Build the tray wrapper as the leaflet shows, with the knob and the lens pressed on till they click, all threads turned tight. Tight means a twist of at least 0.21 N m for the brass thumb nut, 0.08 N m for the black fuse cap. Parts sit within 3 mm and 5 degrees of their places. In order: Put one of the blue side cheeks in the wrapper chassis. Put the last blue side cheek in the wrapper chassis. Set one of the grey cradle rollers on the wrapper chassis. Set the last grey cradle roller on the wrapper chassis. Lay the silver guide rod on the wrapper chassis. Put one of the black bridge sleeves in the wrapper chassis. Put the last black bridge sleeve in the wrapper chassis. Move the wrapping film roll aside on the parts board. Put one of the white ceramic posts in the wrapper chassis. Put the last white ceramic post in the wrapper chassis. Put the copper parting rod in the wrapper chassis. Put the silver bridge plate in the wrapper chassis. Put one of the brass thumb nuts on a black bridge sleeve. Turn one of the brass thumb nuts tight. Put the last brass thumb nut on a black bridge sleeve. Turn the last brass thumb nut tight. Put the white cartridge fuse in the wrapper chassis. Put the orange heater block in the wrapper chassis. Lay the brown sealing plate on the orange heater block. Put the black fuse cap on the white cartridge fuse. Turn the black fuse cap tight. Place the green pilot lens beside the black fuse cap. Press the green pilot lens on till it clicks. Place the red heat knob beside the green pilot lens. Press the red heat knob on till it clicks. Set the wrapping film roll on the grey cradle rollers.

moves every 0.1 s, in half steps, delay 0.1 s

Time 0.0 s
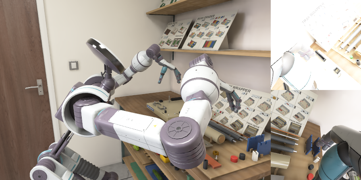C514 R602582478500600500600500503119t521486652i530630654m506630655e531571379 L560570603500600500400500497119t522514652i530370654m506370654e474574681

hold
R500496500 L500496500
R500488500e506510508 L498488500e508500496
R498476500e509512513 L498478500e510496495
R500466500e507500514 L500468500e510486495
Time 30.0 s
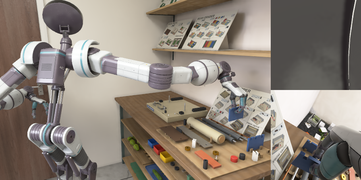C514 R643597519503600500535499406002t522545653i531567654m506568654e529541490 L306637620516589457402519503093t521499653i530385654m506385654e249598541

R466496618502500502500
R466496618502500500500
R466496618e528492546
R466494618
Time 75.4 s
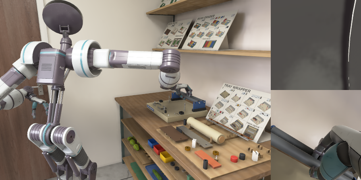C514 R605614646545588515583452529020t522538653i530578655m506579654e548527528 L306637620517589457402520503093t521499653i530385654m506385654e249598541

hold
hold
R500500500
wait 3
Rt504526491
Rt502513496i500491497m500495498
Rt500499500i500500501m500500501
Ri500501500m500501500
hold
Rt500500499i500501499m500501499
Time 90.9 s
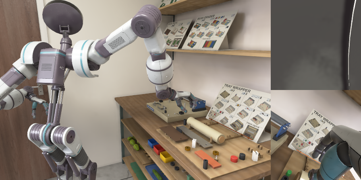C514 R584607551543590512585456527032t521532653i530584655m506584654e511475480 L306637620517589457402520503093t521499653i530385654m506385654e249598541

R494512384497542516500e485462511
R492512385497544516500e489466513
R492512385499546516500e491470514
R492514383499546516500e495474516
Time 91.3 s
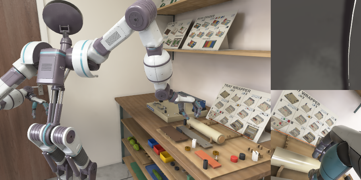C514 R582610524534594500594466501032t521532653i530584655m506584654e506468480 L306637620517589457402520503093t521499653i530385654m506385654e249598541

R492516381501546514500e499478516
R494514380501546514500
R494516382503546514500
R492516381503546514500
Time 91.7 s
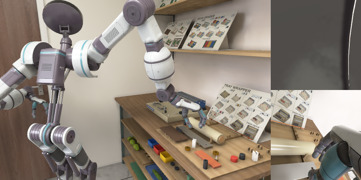C514 R580613498522597493592477468032t521532653i530584655m506584654e504464482 L306637620517589457402520503093t521499653i530385654m506385654e249598541

R492516379505546514500e517490525
R493516377507544514500e524494529
R492518381507544512500e530500532
R492518383507544510500e529510524
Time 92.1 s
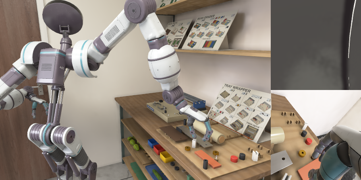C514 R577617472509599494578489438032t521532653i530584655m506584654e506462485 L306637620517589457402520503093t521499653i530385654m506385654e249598541

R494520396508540508500e525520513
R495520414506532506500e529522516
R495518438504522506500e533520522
R498516466502514504500
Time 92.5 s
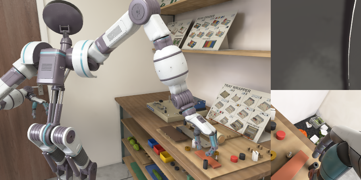C514 R575621449502600499557498418032t521532653i530584655m506584654e511465488 L306637620517589457402520503093t521499653i530385654m506385654e249598541

R501510486
hold
hold
hold
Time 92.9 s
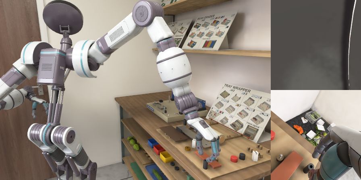C514 R575623444500600501552500415032t521532653i530584655m506584654e514467490 L307637620516589457402519503093t521499653i530385654m506385654e249598541

hold
R502508502
R504518502
R504528502
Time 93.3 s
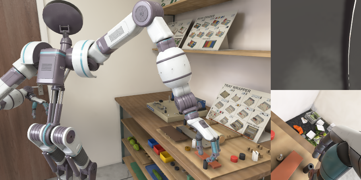C514 R575623444500600500552500415032t521532653i530584655m506584654e515468490 L306637620517589457402520503093t521499653i530385654m506385654e249598541

R502534502
R500532502
R500522500
R500510500
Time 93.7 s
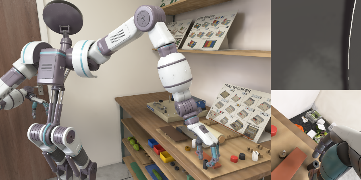C514 R575630445500600500552500415032t521532653i530584655m506584654e516473488 L306637620517589457402520503093t521499653i530385654m506385654e249598541

hold
hold
Rt500503500i500499500m500498500
Rt500506500i500495500m500495500
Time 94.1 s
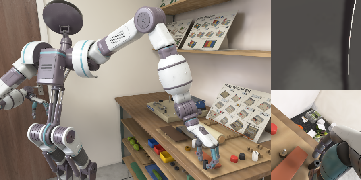C514 R575631445500600500552500415032t521532653i530584655m506584654e516474487 L306637620517589457402520503093t521499653i530385654m506385654e249598541

hold
Rt500505500i500495500m500495500
Rt500504500i500495500m500495500
Rt500504500i500495500m500495500
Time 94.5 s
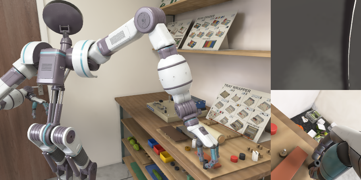C514 R575631445500600500552500415020t522538653i530578655m506578655e516474487 L306637620516589457402519503093t521499653i530385654m506385654e249598541

Rt500504500i500495500m500495500
Rt500504500i500495500m500495500
Rt500499500i500500499m500495500
Rt500502500i500498500m500499500
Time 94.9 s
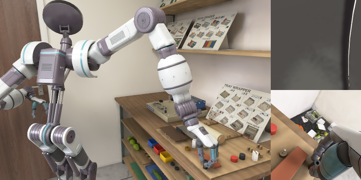C514 R575631445500600500552500415013t522541654i530574655m506573655e516474487 L306637620516589457402520503093t521499653i530385654m506385654e249598541

Rt500507498i500496499m500499499
Rt501511497i499493499
Rt501509497m500498499
Rt501509498i499493498
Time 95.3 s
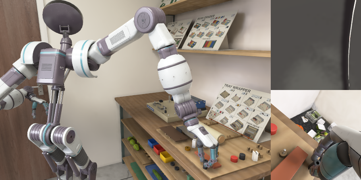C514 R575631445500600500552500415011t521542653i530574655m506573655e516474487 L306637620516589457402520503093t521499653i530385654m506385654e249598541

Rt501509498
Rm500497499
hold
Rt501510497m500497498
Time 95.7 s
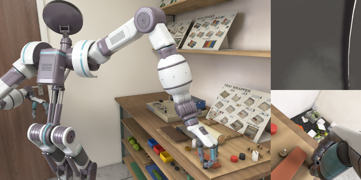C514 R575631445500600500552500415011t521542653i529573655m506572655e516474487 L306637620517589457402520503093t521499653i530385654m506385654e249598541

R500494500i500493497
R500486500
R500476500
R502466504498500500500t502511497i500493498
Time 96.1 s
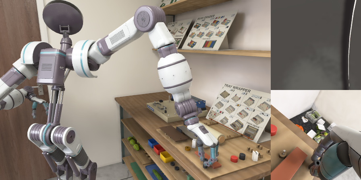C514 R575629445500600500552500415010t521542653i530573655m505572654e516473488 L306637620516589457402519503093t521499653i530385654m506385654e249598541

R503458520496498500500
R504458542496494498500
R506464568492490496500e483466509
R509468591490488493500t502511497i499492498m501496499e487472509
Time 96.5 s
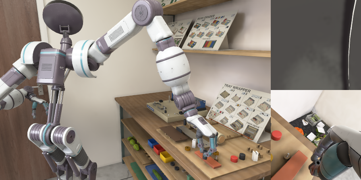C514 R576620451502600497555496416009t521543653i530573655m505572654e514466490 L306637620516589457402519503093t521499653i530385654m506385654e249598541

R510474609488486491500e493480510
R510476619489484489500e497486510
R507480623489484489500
R505480622489484489500
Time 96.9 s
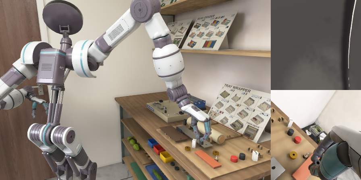C514 R578614474509599488563485424009t521543653i530572655m506572654e512461493 L306637620516589457402519503093t521499653i530385654m506385654e249598541

R505480624489484489500
R505480624489484487500
R503482624491482489500
R503484622492482492500
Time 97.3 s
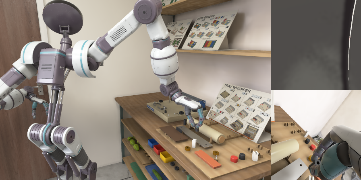C514 R580609501519596481569473433009t521543653i530572655m506572654e515461497 L306637620516589457402519503093t521499653i530385654m506385654e249598541

R503486622494484494500
R503488622498484496500
R503490622500482498500
R501490622500482498500
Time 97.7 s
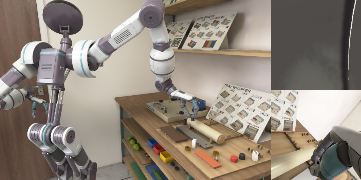C514 R581606527526595480576468444009t521543653i530572655m506572654e520465501 L306637620516589457402519503093t521499653i530385654m506385654e249598541

R499490622500484500500
R502490620502484500500
R500490620502482500500t503511497
R497490622502482500500
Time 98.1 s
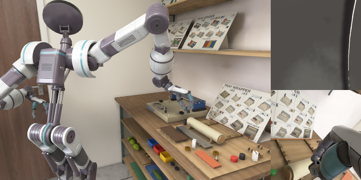C514 R581603554528595483582467454009t521543653i530572655m506572654e527471505 L306637620516589457402519503093t521499653i530385654m506385654e249598541

R497490622500484500500
R496492620500484500500
R496492620502482500500
R496492620502482498500
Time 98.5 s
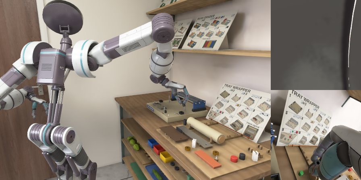C514 R580601580529595487588468464009t521543653i530572655m506572654e534482510 L306637620516589457402519503093t521499653i530385654m506385654e249598541

R494494620502484498500
R492496620502484500500
R491498622500482500500
R489498622500482500500
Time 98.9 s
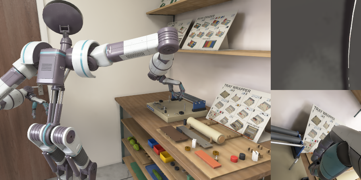C514 R579600607531595491592468475009t521543653i530572655m506572654e542498518 L306637620516589457402519503093t521499653i530385654m506385654e249598541

R490500620502482502500
R492500620504482504500
R490502620503484510500
R490502620503484518500
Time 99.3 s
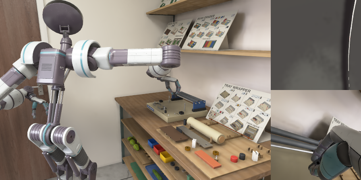C514 R577600634528596495595471487009t521543653i530572655m506572654e548520528 L306637620516589457402519503093t521499653i530385654m506385654e249598541

R492504618503484524500
R492508612504484528500
R493514594505486526500e499558560
R494516572503488522500e497540550
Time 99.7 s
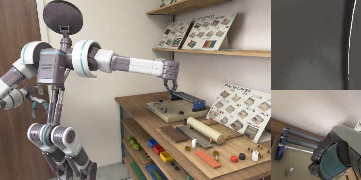C514 R574601659509600498600491498009t521543653i530572655m506572654e549541543 L306637620516589457402519503093t521499653i530385654m506385654e249598541

R496516546501492514500
R497512524502496506500
R498508508
R500502502502500500500
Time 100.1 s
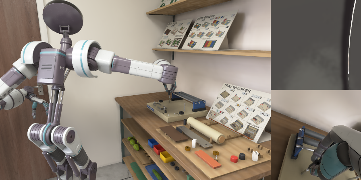C514 R573604668500600499600500503009t521543653i530572655m506572654e549548551 L306637620516589457402519503093t521499653i530385654m506385654e249598541

hold
hold
R500502498502500496500
R498506498504500492500
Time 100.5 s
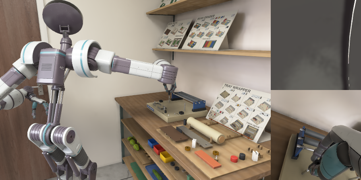C514 R573604668500600500600500503009t521543653i530572655m506572654e549548551 L306637620516589457402519503093t521499653i530385654m506385654e249598541

R498510498504500492500
R498510498
R500510500
R500512500
